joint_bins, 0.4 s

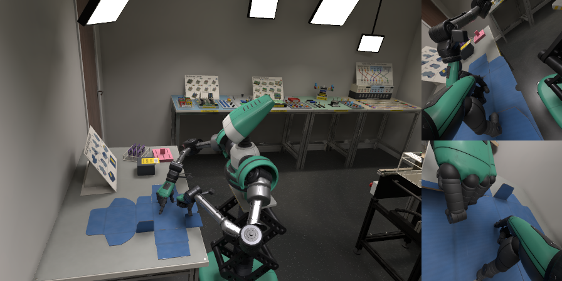R joints 67 42 -73 117 54 -61 23, 454 -11 861, 1 0 -100, 65 76 1, 73, tips 14 -12 122, 15 108 123, 6 44 75, -10 40 66, -21 39 60. L joints 41 57 -42 131 83 -67 -24, 357 80 890, 0 -7 -100, -16 99 -7, 31, tips 16 -16 107, 16 -79 107, 6 -44 74, -10 -40 66, -21 -39 60. Torso joints 227. Base. Camera 599 1335 1845, -24 -89 -40, -97 23 7

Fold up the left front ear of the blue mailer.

128 128 128 128 128 128 128 183 128 128 127 128 128 128 128 128 128 128 128 128 128 128 128 119 127 122 122 120 137 120 84 128 129 129 128 128 128 128 128 128 128 128 128 128 128 128 128 128 128 128
